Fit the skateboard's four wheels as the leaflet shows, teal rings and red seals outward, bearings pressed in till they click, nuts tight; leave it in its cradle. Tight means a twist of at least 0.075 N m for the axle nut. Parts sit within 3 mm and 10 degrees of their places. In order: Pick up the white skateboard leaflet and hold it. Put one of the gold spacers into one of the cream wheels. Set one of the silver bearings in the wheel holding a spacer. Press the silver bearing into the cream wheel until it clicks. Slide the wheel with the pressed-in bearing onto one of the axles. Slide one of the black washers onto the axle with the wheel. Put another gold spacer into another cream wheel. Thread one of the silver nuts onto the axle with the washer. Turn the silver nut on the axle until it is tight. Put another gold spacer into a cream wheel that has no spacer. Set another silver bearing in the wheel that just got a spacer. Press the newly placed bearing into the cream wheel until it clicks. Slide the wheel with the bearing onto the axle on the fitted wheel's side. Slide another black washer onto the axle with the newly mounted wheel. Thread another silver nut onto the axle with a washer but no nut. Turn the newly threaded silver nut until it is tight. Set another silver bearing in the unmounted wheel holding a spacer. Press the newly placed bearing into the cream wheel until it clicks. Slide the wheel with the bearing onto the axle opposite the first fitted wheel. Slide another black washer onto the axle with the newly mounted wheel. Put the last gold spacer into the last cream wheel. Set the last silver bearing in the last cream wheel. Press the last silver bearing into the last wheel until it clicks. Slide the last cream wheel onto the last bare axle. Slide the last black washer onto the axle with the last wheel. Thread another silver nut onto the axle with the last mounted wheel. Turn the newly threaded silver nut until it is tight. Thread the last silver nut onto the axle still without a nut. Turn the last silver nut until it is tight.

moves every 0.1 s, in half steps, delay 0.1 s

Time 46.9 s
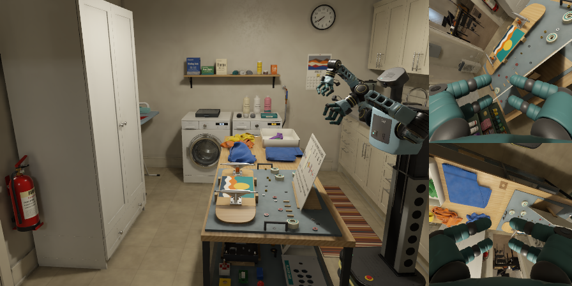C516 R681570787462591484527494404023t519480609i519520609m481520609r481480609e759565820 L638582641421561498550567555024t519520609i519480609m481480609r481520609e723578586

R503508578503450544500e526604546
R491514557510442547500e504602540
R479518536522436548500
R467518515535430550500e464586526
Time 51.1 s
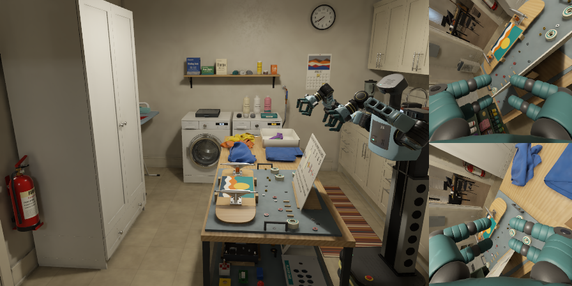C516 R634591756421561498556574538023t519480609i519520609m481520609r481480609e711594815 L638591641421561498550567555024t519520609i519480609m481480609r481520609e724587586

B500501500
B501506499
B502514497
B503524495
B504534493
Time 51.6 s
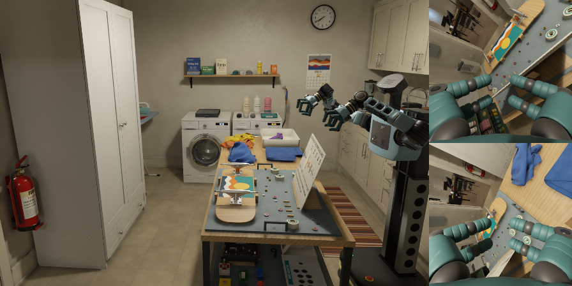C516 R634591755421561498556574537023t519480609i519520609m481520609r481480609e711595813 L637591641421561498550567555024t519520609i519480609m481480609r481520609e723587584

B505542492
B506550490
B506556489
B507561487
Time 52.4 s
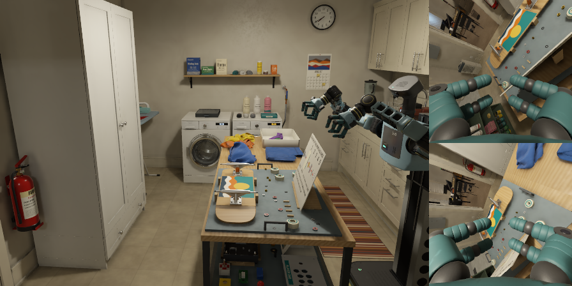C516 R632591717421561503558574534023t519480609i519520609m481520609r481480609e714595767 L628591602421561503554567552024t519520609i519480609m481480609r481520609e709587538

B508569486
B508567486
B508562487
B507557489
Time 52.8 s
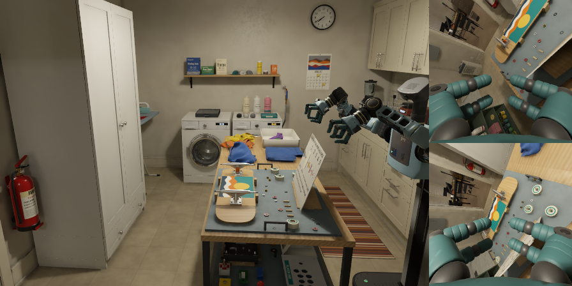C516 R630591694421561507560574531023t519480609i519520609m481520609r481480609e714595741 L622591579421561506556566550024t519520609i519480609m481480609r481520609e700587513

B506551490
B505544491
B504536492
B503527494
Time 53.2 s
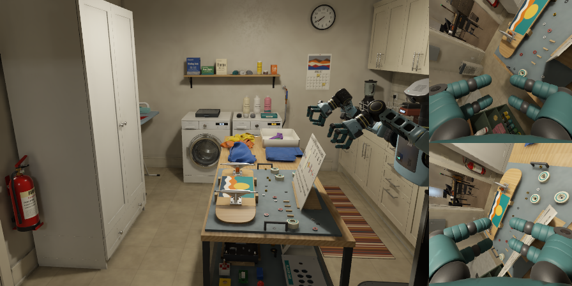C516 R628591677421561509561574530023t519480609i519520609m481520609r481480609e713595724 L616591563422561509557566548024t519520609i519480609m481480609r481520609e693587496

B502517497
B501508499
hold
hold
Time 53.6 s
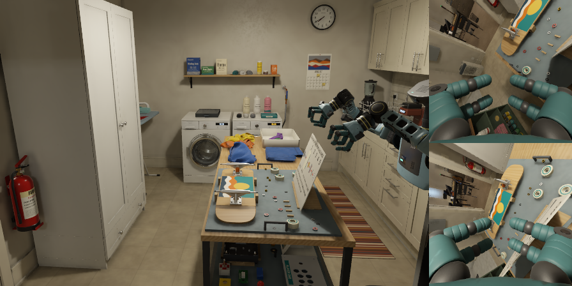C516 R627591672422561510561574529023t519480609i519520609m481520609r481480609e713595720 L614591558422561509558566548024t519520609i519480609m481480609r481520609e691587492

hold
hold
hold
R504506484496504492500t500493501i500507501m500507501r500494501
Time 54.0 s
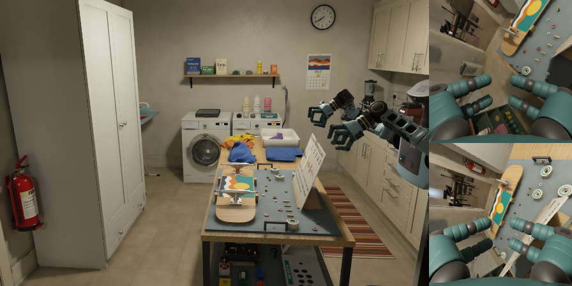C516 R628591673421561509561574529023t519480609i519520609m481520609r481480609e713595720 L614591559422561509558567547024t519520609i519480609m481480609r481520609e692587492

R509516467492510484500
R512528442485518472500t500494501i500506501m500506501r500494501
R515538422480524463500
R516546403474530454500
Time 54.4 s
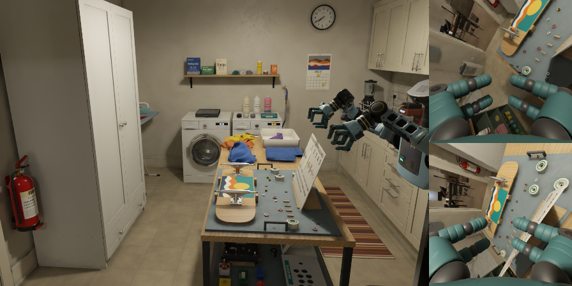C516 R629595667428569510569569521036t519474610i519526610m481526610r481475610e706592715 L615591559422561509558567547024t519520609i519480609m481480609r481520609e692587492

R518552392471534447500e422470417
R519552395473534448500e434466418
R519548405477530454500e451466428
R515538427481522464500e470472446
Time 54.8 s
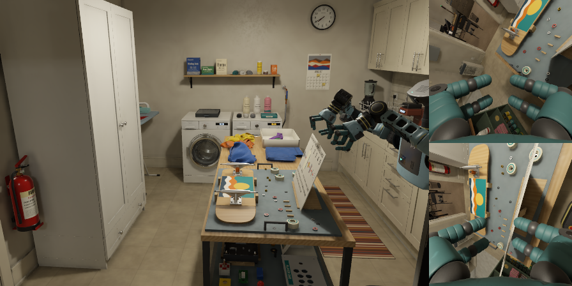C516 R631603650453588509588548497036t519474610i519526610m481526610r481474610e694587702 L614591558422561509558567547024t519520609i519480609m481480609r481520609e692587492

R511528447484516474500e479482460
R508516471489510485500
R505506486
hold
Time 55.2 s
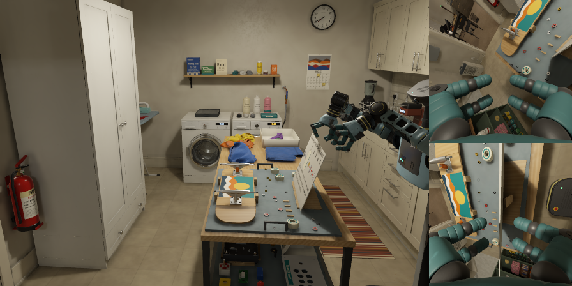C516 R633608642466594506593535486036t519474610i519526610m481526610r481474610e692585697 L614591558422561509558567547024t519520609i519480609m481480609r481520609e692587492

hold
hold
R498514503
R492530504
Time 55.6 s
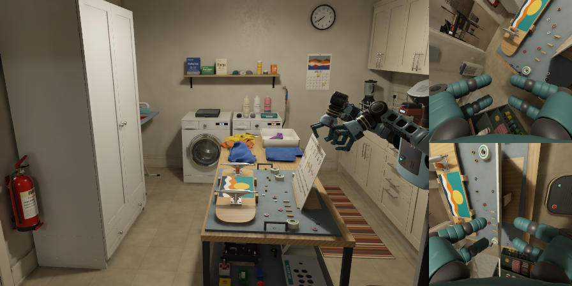C516 R633608641467594505593533485036t519474610i519526610m481526610r481474610e692585697 L614591558422561509558567547024t519520609i519480609m481480609r481520609e692587492

R485550504
R481560506
R482558504
R485548504
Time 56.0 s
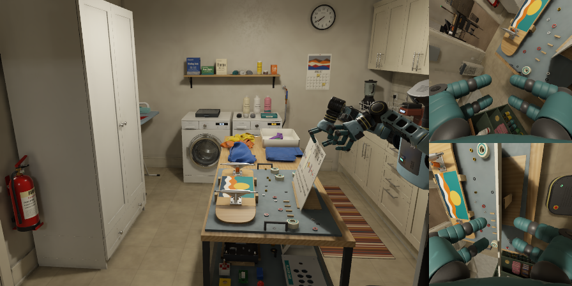C516 R630617642467594505593533485036t519474610i519526610m481526610r481474610e691589698 L614591559422561509558566547024t519520609i519480609m481480609r481520609e692587492

R493530503
hold
hold
hold
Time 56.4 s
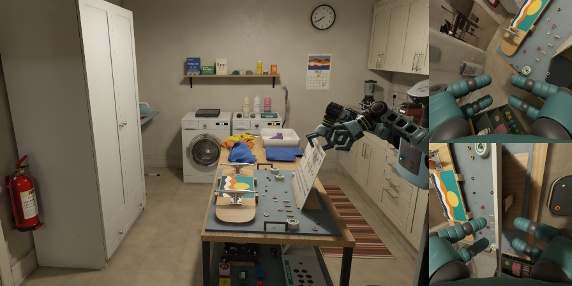C516 R629621642467594505593533485036t519474610i519526610m481526610r481474610e690591699 L614591559422561509558567547024t519520609i519480609m481480609r481520609e692587492

hold
Rt500504499i500496499m500496499r500504499
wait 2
Rt500506499i500495499m500495499r500505499
Ri500494499m500494499r500506499
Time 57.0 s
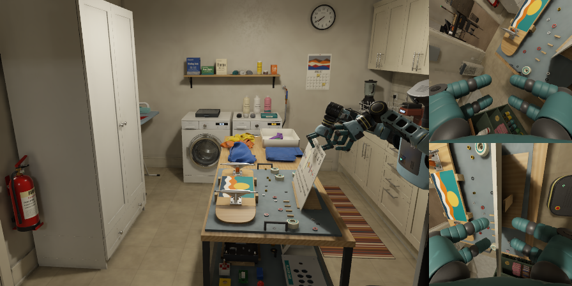C516 R629621642467594505593533485029t519478609i519523610m481523610r481477610e690591699 L614591559422561509558567547024t519520609i519480609m481480609r481520609e692587492

Rt500505500
Rt500505500i500495500m500495500r500505500
Rt500505500i500495500m500495500r500505500
Rt500505500i500495500m500495500r500505500
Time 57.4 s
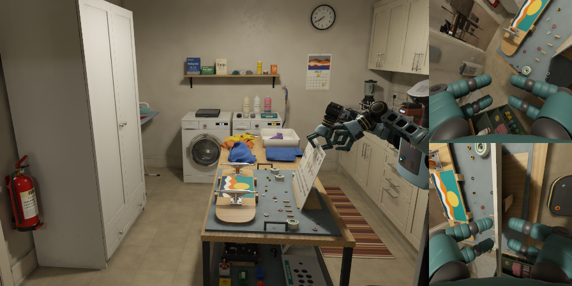C516 R629621642467594505593533485016t519484609i519517609m481517609r481483609e690591699 L614591559422561509558567547024t519520609i519480609m481480609r481520609e692587492

Rt500505500i500495500m500495500r500505500
Rt500505500i500495500m500495500r500505500
Rt500503500i500495500m500495500r500505500
Rt500499500i500495500m500495500r500505500
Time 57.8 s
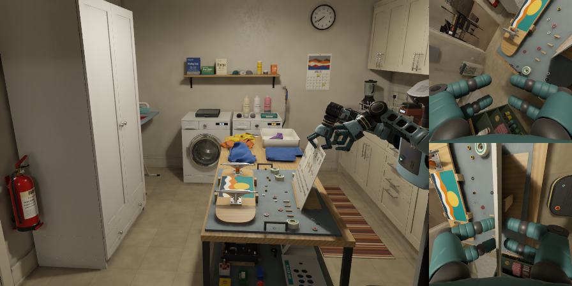C516 R629621642467594505593533485007t519489609i519512609m481512609r481488609e690591699 L614591559422561509558567547024t519520609i519480609m481480609r481520609e692587492

Ri500495500m500495500r500505500
Ri500495500m500495500r500499500
Rt500504498i500497497m500497497r500504497
Rt500509495i500491492m500491492r500511491
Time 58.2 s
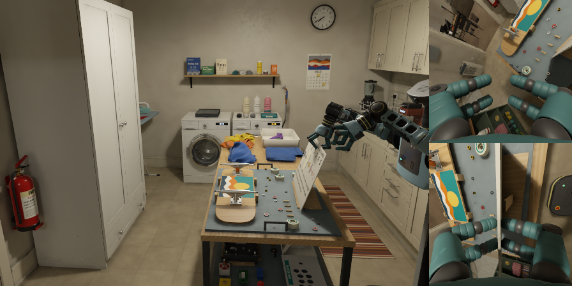C516 R629621642467594505593533485002t519488609i519507610m481507610r481490610e690591699 L614591559422561509558567547024t519520609i519480609m481480609r481520609e692587492

Rt500512490i500486485m500486485r500518484
R502496501500500503500t500511491i500485485m500485485r500517484
R503490500503500507500r500516485
R503486500502500511500t500509493i500486487m500486487r500515486
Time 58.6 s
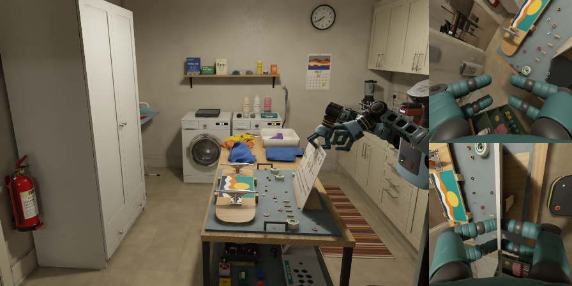C516 R628621642467594505593534485000t519493607i519506607m481506607r481493608e691591699 L614591559422561509558567547024t519520609i519480609m481480609r481520609e692587492

R503480500502500514500
R503474502502500514500
R503464502502500514500
R502450501502500511500
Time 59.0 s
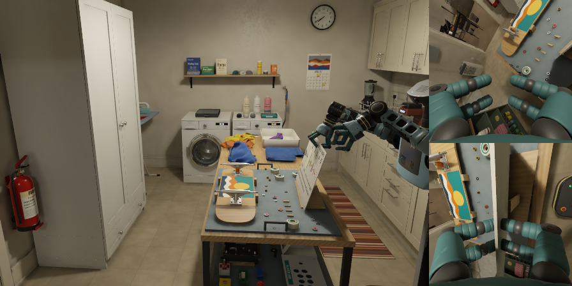C516 R628619642461592506591540485000t519493607i519505607m481505607r481493608e691590699 L614591559422561509558567547024t519520609i519480609m481480609r481520609e692587492

R503434500501500508500
R500424507501498506500
R493418517
R483426534
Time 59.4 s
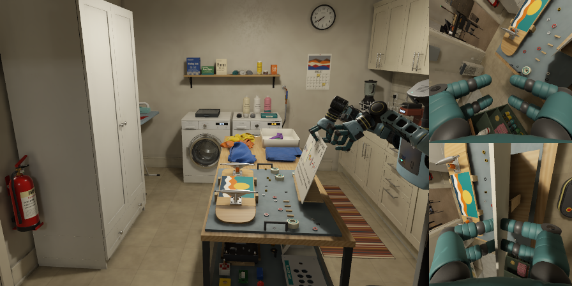C516 R628608643456590507589544486000t519493607i519505607m481505607r481493608e692585698 L614591558422561509558567547024t519520609i519480609m481480609r481520609e692587492

R473438552500498503500
R465452566
R462460574500498503500
R459464577
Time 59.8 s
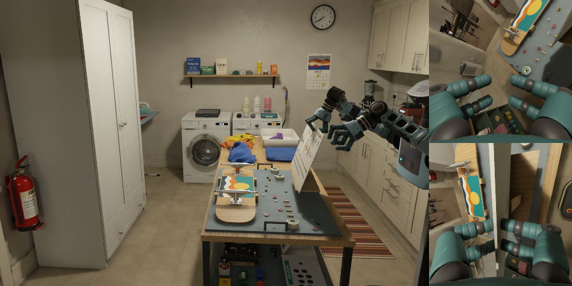C516 R623599651456589506589545487000t519493607i519505607m481505607r481493608e694583699 L614591559422561509558567547024t519520609i519480609m481480609r481520609e692587492

R459466577500498503500
R459466577502498501500
R462466576502496501500
R470466579
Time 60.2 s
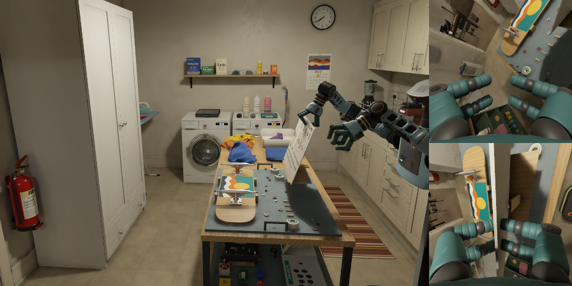C516 R616593663456590506589544488000t519493607i519505607m481505607r481493608e694582699 L614591559422561509558567547024t519520609i519480609m481480609r481520609e692587492

R482468583500494503500
R497470586500494503500
R510474589500492503500
R519476590502490501500
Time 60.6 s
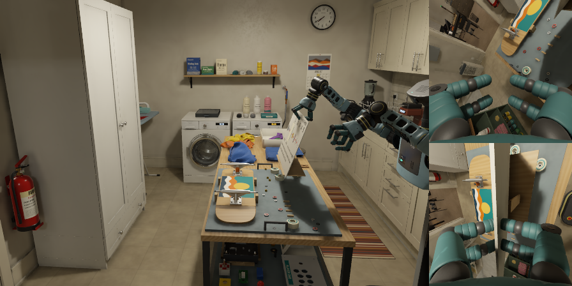C516 R612589677456590504589544491000t519493607i519505607m481505607r481493608e696581701 L614591559422561509558567547024t519520609i519480609m481480609r481520609e692587492

R523476588502490501500
R524476589502490501500
R526476588500490500500
R526478588500488500500i500486489m500486488r500516485
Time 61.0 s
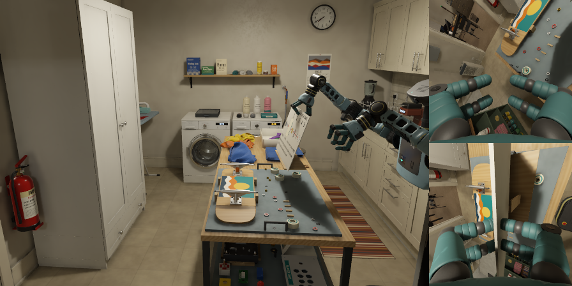C516 R616585691455590502589545497000t519493607i519505607m481505607r481493608e701582706 L614591559422561509558567547024t519520609i519480609m481480609r481520609e692587492

R526478588500488500500
R526478588502488501500
R526476588502488501500
R527476586502488501500
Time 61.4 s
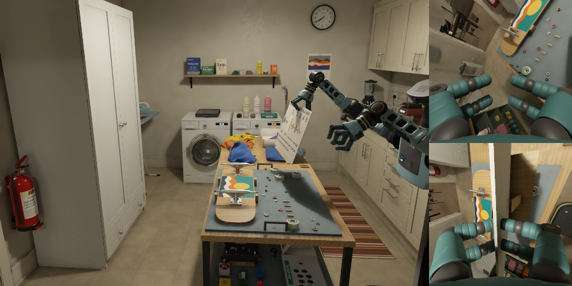C516 R619583704456590499590544502000t519492607i519505607m481505607r481493608e703581708 L614591559422561509558567547024t519520609i519480609m481480609r481520609e692587492

R527478586500488500500
R537484576500488500500
R554492559503490500500
R571502534503490500500
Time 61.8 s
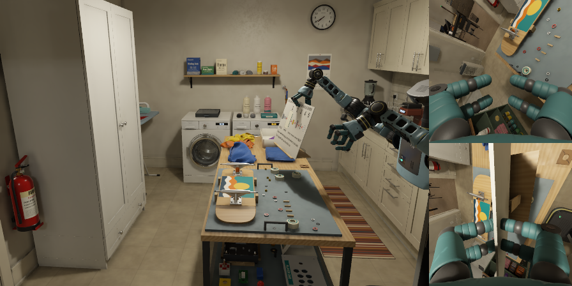C516 R624579720457590495589544509000t519492607i519505607m481505607r481493608e706579709 L614591559422561509558567547024t519520609i519480609m481480609r481520609e692587492

R583512508502492501500
R588520487500492500500
R588524477498494499500
R580522474500494497500
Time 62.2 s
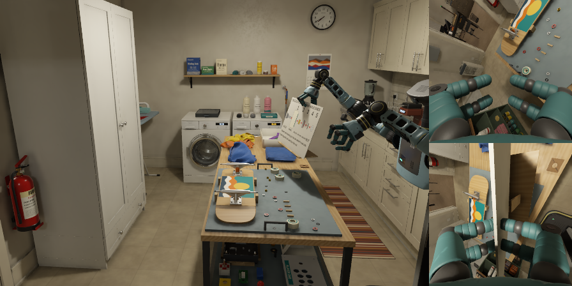C516 R635581722456590494589544514000t519492607i519505607m481505607r481493608e714584717 L615591559422561509558567547024t519520609i519480609m481480609r481520609e692587492

R568518478500494497500
R550512482
hold
hold
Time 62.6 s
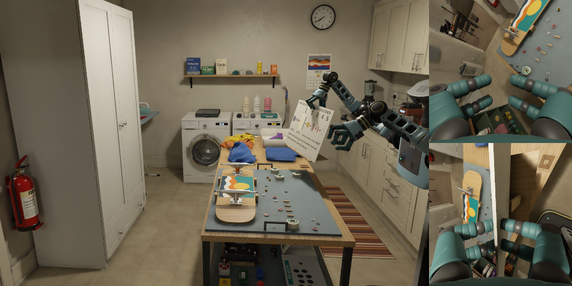C516 R647585719457590493588544517000t519492607i519505607m481506607r481493608e724591724 L615591559422561509558567547024t519520609i519480609m481480609r481520609e692587492

hold
hold
hold
hold
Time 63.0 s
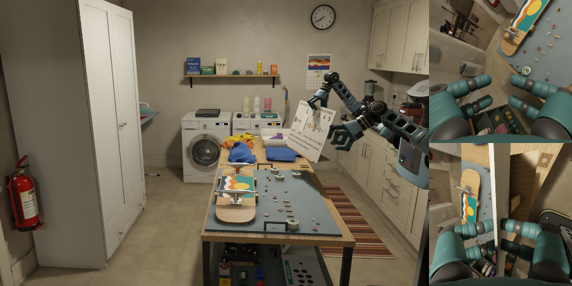C516 R647585718458590493589543517000t519492607i519505607m481505607r481493608e724591724 L614591559422562509558567547024t519520609i519480609m481480609r481520609e692587492

R504496498499500502500
B501498498
R504498498 B505491492
B511480484
B517469475
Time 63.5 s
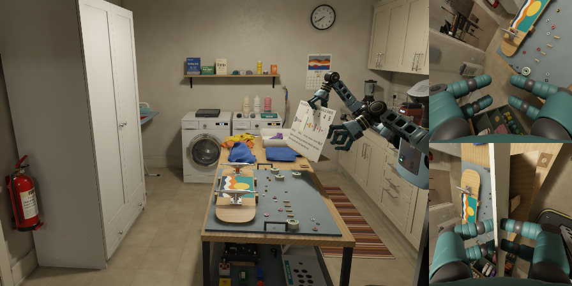C516 R649584720457590493589543515000t519492607i519505607m481505607r481493608e725591728 L613591562422561510558566547024t519520609i519480609m481480609r481520609e688587497

R499504514t500510491i500487489m500487489r500516484 B522459467
B526451461
B529445456
B531441453
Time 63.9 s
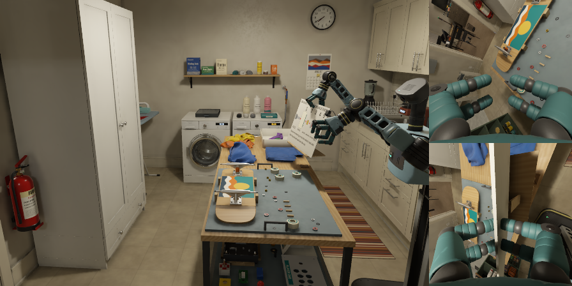C516 R652585746457590496590543508000t519493607i519505607m481506607r481493608e729591744 L604591590423562517562566542024t519520609i519480609m481480609r481520609e675587517

B532438451
B532438451
B530441452
B528445455
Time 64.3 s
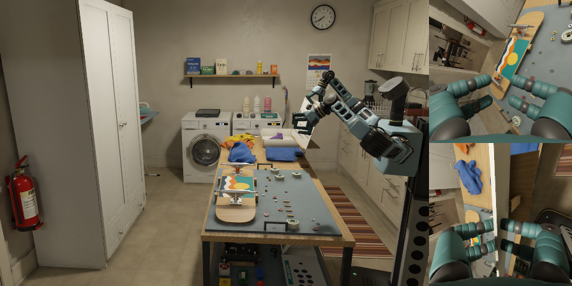C516 R666585790457590503590543494000t519493607i519505607m481506607r481493608e743591780 L594591644426562528568567532024t519520609i519480609m481480609r481520609e651587564

B525451461
B522460468
B517470475
B511480483
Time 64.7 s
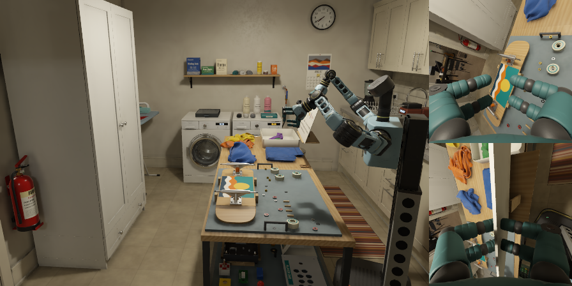C516 R679586817457590507589543485000t519492607i519505607m481506607r481493608e752591795 L593591678429562535570567525024t519520609i519480609m481480609r481520609e643587588

B505491492
hold
hold
hold
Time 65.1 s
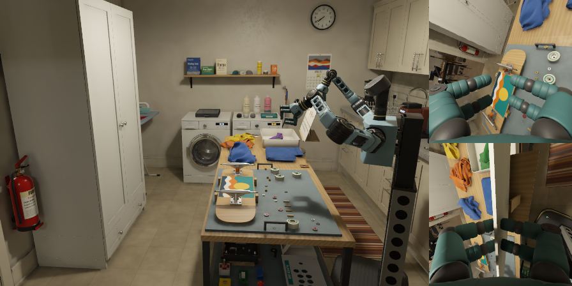C516 R683585823457590508588543483000t519493607i519505607m481506607r481493608e756591801 L593591688430561537571567523024t519520609i519480609m481480609r481520609e640587596

hold
hold
hold
hold
